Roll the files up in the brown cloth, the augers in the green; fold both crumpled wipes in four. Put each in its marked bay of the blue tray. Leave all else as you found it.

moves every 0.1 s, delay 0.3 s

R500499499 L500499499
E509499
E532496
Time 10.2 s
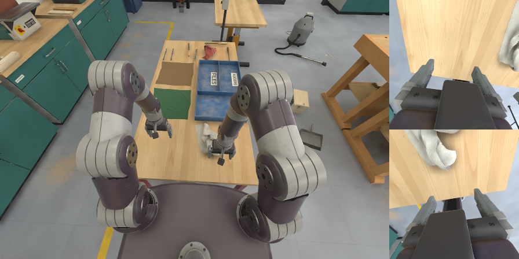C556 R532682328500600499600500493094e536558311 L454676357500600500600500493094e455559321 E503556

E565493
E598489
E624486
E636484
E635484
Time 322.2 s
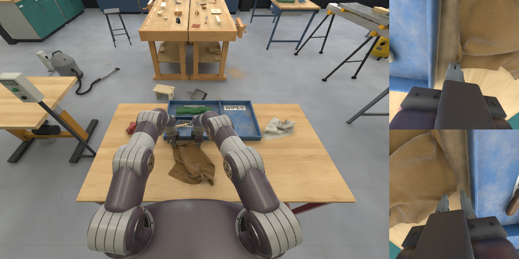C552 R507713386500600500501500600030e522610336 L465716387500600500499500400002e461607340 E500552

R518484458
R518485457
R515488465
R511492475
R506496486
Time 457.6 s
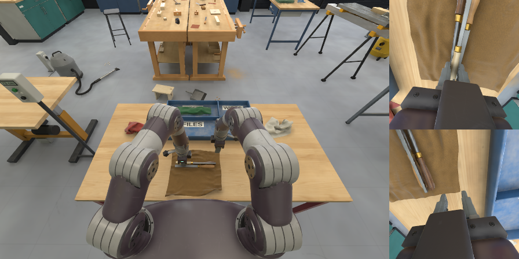C552 R534705370500600500501500600036e539592328 L483714353500600500497500400019e476591330 E500552

L500500499
L500502498
R499499499 L500503498
L500503498
hold
hold
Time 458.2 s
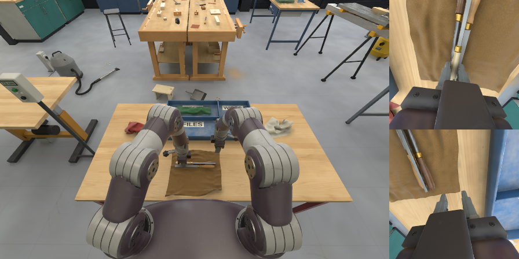C552 R534704370500600500501500600036e539592328 L483715353500600500497500400019e476591331 E500552

hold
hold
L499500499500500500510
L499500499500500500508
L500499499
hold
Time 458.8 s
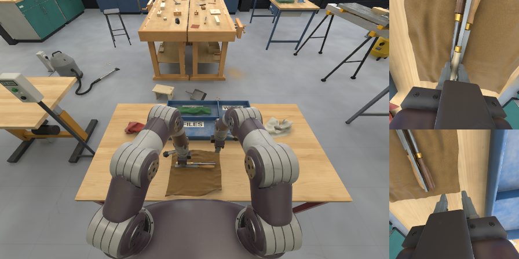C552 R534704370500600500501500600036e539592328 L483716353500600500497500400019e476592331 E500552

hold
hold
L499496499
L499492499
L500488499
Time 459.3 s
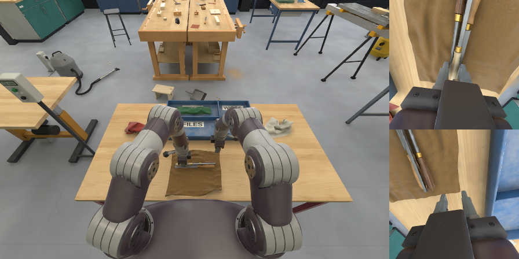C552 R534704370500600500501500600036e539592328 L483716353500600500497500400027e476592331 E500552

L499485501
L494485508
R500499499 L488486517
L481489526500499500500
L477491529
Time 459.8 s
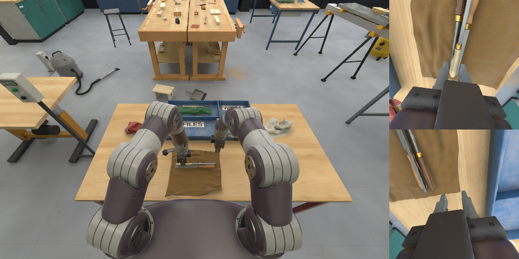C552 R534704370500600500501500600036e539592328 L482710353500600500497500400027e475588330 E500552

L480493526500499500500
L486495518
L493496509
L498498502
hold
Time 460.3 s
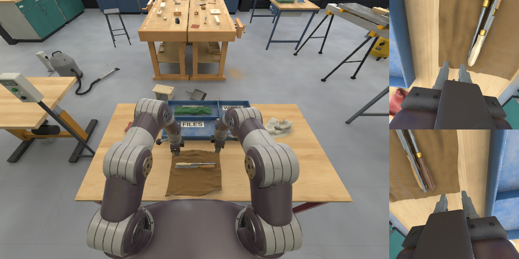C552 R534705370500600500501500600036e539592328 L473706367500600500499500400027e467587333 E500552

hold
hold
hold
R499506500500500500497 L499506504500500500506
R497514500 L497513509
R496522502 L496520513
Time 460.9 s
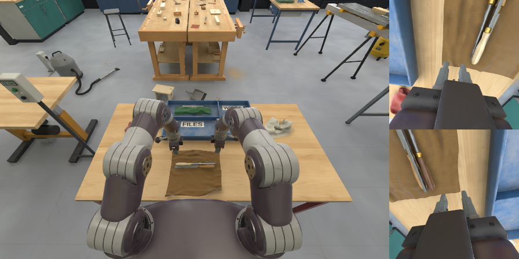C552 R534704370500600500501500600036e539592328 L471705368500600500499500400027e466587333 E500552

R495526502 L496524513
R497524500 L497524508
R499519499 L498519502
R500513499 L500513499
R500509498 L500509499
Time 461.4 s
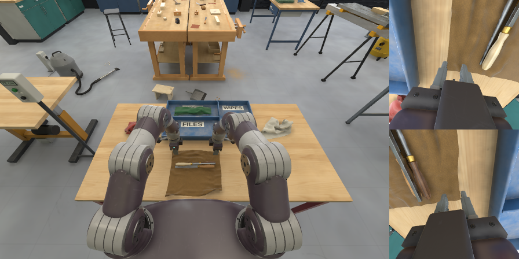C552 R533715371500600499501501600033e538600330 L470715374500600499499499400033e465597336 E500552

R500506499 L500506499
R500503500 L500503499
L500501499
hold
hold
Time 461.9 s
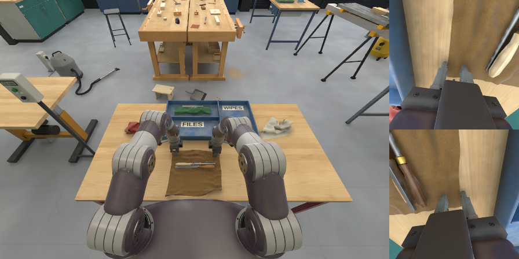C552 R532721371500600500501500600033e537607331 L470721374500600500499500400033e465604338 E500552

R500502499501500500497 L500501499500500500497
hold
L500501499500500500497
R501502499500500500497
L500501498500500500497
R500502499500500500497
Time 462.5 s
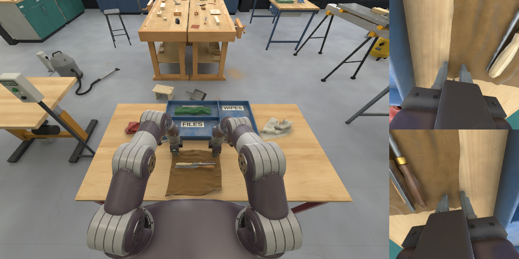C552 R532721372500600500501500600030e537607332 L470721375500600500499500400030e465605338 E500552

L500501499500500500497
R500502498501500500497
L500501499500500500497
R500502498500500500497
L500501499500500500497
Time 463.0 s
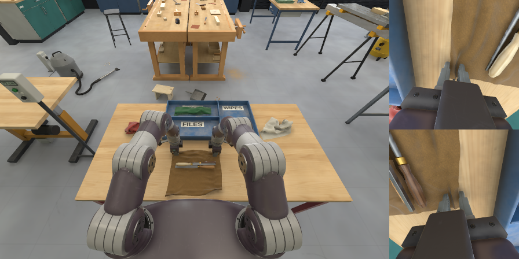C552 R532721372500600500501500600025e537607332 L470721375500600501499501400022e465604338 E500552

R500502499500500500497
L500501499499500500497
R501502499500500500497
L500501498500500500497
R500502498500500500497
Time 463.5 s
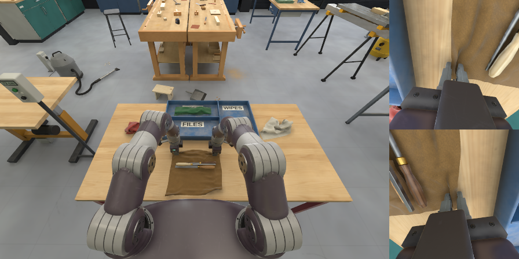C552 R532721372500600500501500600017e537607332 L470721375500600501499501400017e465605338 E500552

L500501498500500500497
R500502498500500500497
L499501498500499500497
R500502498500500500497
L500501499
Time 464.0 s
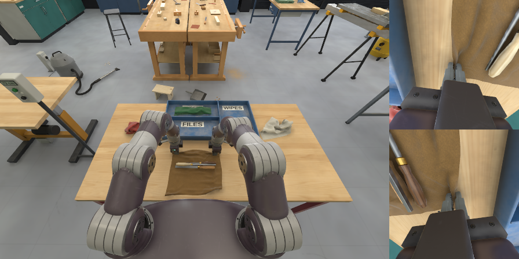C552 R532721372500600500501500600011e537607332 L470721375500600500498500400008e465605338 E500552

hold
hold
hold
hold
hold
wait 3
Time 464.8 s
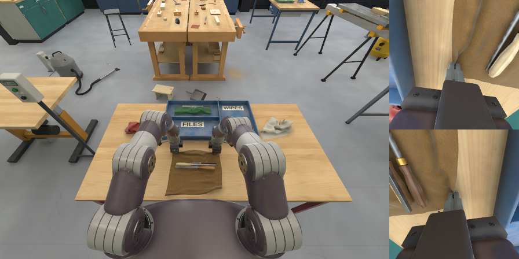C552 R532721372500600500501500600003e537607332 L470721375500600500499500400002e465604338 E500552

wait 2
R501497497 L500496496
R501491495501500500500 L500490493
R500484493503500501500 L500483491502500500500
R499480490505500501500 L499479487505501499500
R500479488508500501500 L499478485508501499500
R500481487511500501500e502477481 L500480484511500498500
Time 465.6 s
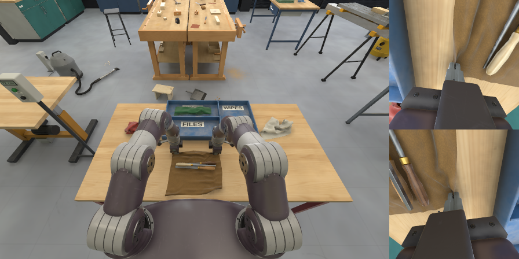C552 R533720370500600500501500600003e537605330 L470719373500600500499500400002e465602337 E500552

R500484486513500502500 L500483485513500498500
R499486485513499502500 L499485484513500499500
R500490484513499502500 L499489483513500499500
R500492483513500501500 L499492482513500499500
R500494482513500501500 L500494481513501499500
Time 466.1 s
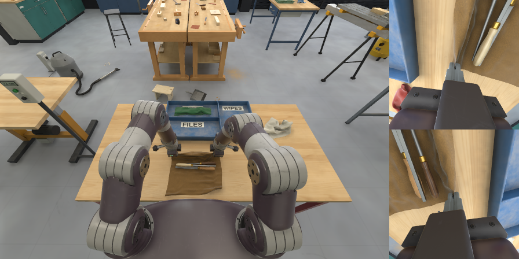C552 R532711365498598518501482598003e538593323 L470710366503598517499517402002e465588332 E500552

R500495482513499501500 L499495481513501499500
R499499483513499501500 L499499482513500499500
R499504484513500501500 L499503484514500499500
R500506484513500500500 L499506484514500500500
R500506484514500500500 L500507484514501500500
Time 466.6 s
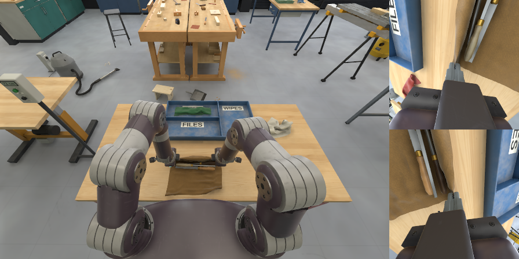C552 R532707356495591541501459591003e538588314 L469706357506591541499541409002e466584327 E500552

R500509485514500500500e493524500 L500510484513501500500
R500512486513500500500e492529505 L500513485513500500500e514542511
R500511489510500500500 L499513489511500500500
R500508493507500501500 L500510493508500500500
R500504494504500501500e497513503 L500505495
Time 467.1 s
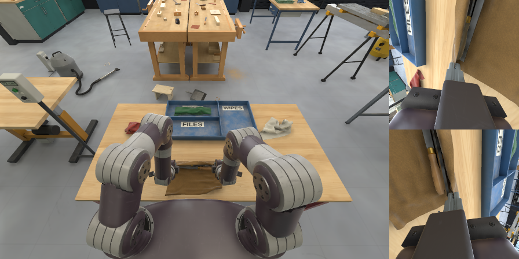C552 R532710347495577564501436577003e535595311 L469709348507577564499564423002e470595326 E500552

hold
hold
R500500500
hold
hold
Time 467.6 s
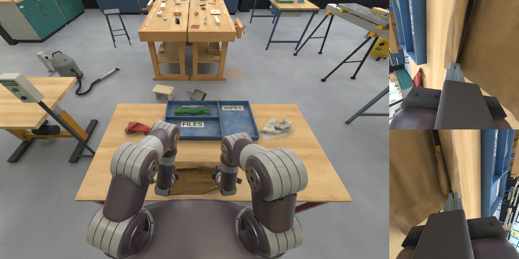C552 R532713344495570571501429571003e533604312 L469713345507571570499571429002e474608328 E500552

hold
hold
hold
hold
hold
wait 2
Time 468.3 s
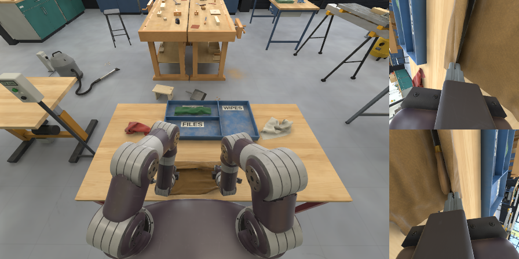C552 R532713345494571571501429571003e533604312 L469713345507571570499571429002e474608328 E500552

hold
hold
hold
hold
hold
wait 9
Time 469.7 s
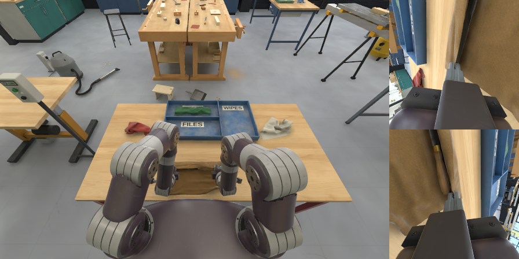C552 R532713345494571571501429571003e533604312 L469713345507571570499571429002e474608328 E500552

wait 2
R500499496 L499501496
R500499492 L499501493
R500499490e496503502 L500501492
R500500491e496503504 L500502493
R500500494e498502502 L500501495
Re499501500
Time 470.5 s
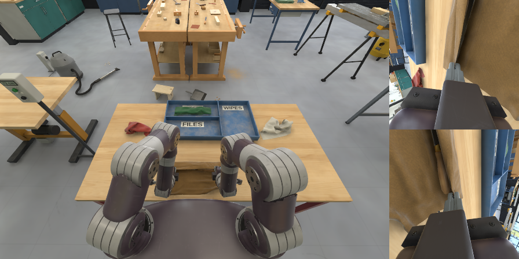C552 R532713343494571571502429571003e533605312 L469713343507571570499571429002e474609328 E500552

hold
hold
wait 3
R500499499500499500513 L500499500500500500516
hold
hold
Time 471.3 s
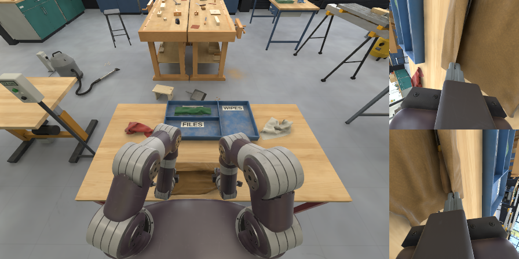C552 R532714341494571571501429571003e532606313 L469714342507571570499571429002e475611327 E500552

hold
hold
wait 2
R499498498 L500498497
R499496495 L500496494
R500493492 L500494492
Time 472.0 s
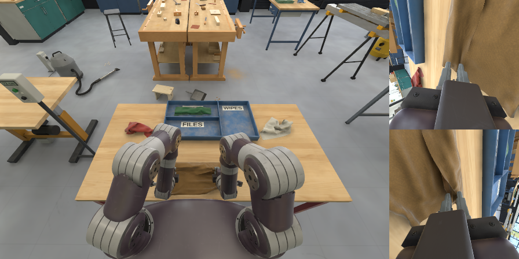C552 R532714341494571571501429571016e532606313 L469714342507571570499570429018e475611327 E500552

R500492491 L499493490500501500500
R500492491497500500500 L499492490497501499500
R500492491494500500500 L500491491495500499500
R500492491492500500500 L500491490492500500500
R500492491491500500500 L500491490490500500500
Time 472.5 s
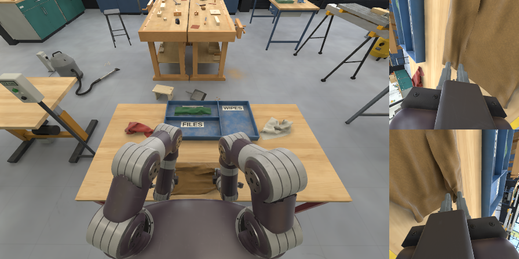C552 R532711338494571570501430571016e531604312 L469712338508571570499570428018e476610326 E500552

R500493493492500500500 L500493492492500500500
R500495495494500500500 L500495494494500500500
R500498497496500500500 L500497496
R500499498
hold
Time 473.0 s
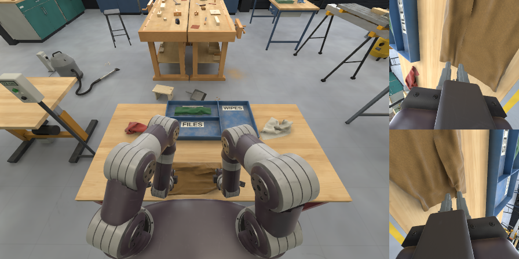C552 R532707334494580559501441581016e532594312 L469708334508580559499559419018e475599327 E500552

hold
R499500497497500500518 L500500495496500500516
R499501493493500500500 L499500491492500501500
R499501490489500499500 L499500486489499501500
R499501487486501498500 L499501482486499502500
R499501486484501498500 L500501480484499502500
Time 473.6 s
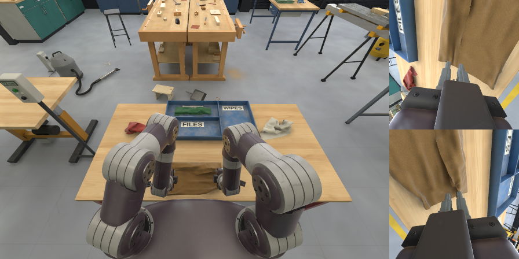C552 R532707333494583556501444583020e532591312 L469707333508583555499556417032e474597326 E500552

R499501485483500498500 L500500479483499502500
R499501485484500498500 L499500479484500502500
R499501484484501498500 L499500480484500502500
R499500484483501498500 L499499480483499502500
R499500486484501499500 L499499480484499502500
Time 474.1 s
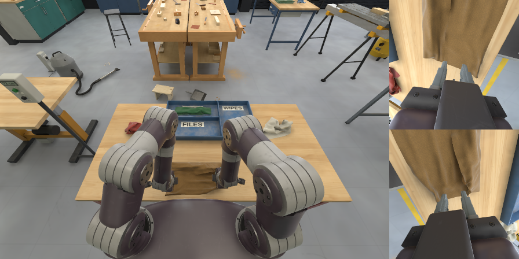C552 R532708327496593535501465594034e532585313 L469708325504593535499535406034e474588326 E500552

R499500489487500499500 L499499484487499501500
R500499491491500499500 L500499488491500501500
R500499495495500499500 L500499493495500500500
L500500497498500500500
hold
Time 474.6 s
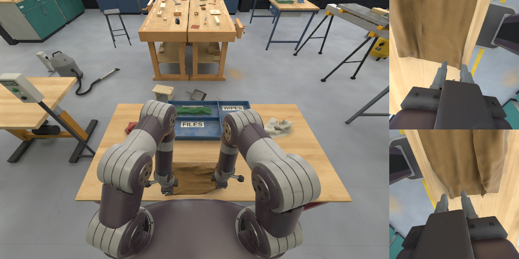C552 R531708319499600504501496600034e531582315 L468708314500600505499505400034e474583326 E500552

L500499500
R500501499 L500501500
R501508498 L499509498
R501516497 L498517497
R501521498 L499522498
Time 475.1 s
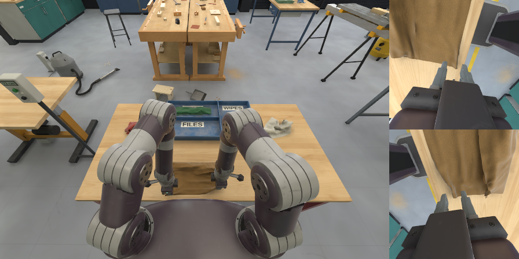C552 R531708318500600500501500600034e531581316 L468708312500600500499500400034e473583326 E500552

R501522499 L499523499
R500519499 L499519499
R500514499 L500513498
R500508498 L500508498
R500504499 L500504499
